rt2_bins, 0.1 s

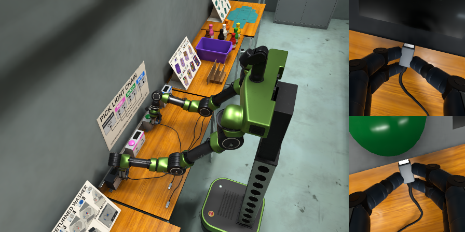R 672 -79 66, -1 -9 -100, -12 -99 9, 8, tips 0 -12 144, 12 13 146, -12 13 146. L 657 396 64, -3 15 -99, 12 -98 -15, 8, tips 0 12 144, 12 -14 146, -12 -12 146. Base. Camera -40 1027 1498, 31 -61 -73, -92 -40 -6

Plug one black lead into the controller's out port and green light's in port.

0 129 129 128 128 128 128 255 128 128 128 128 128 128 128 128 128 130 128 129 128 128 128 255 128 128 128 128 128 128 128 128 128 128 128 128
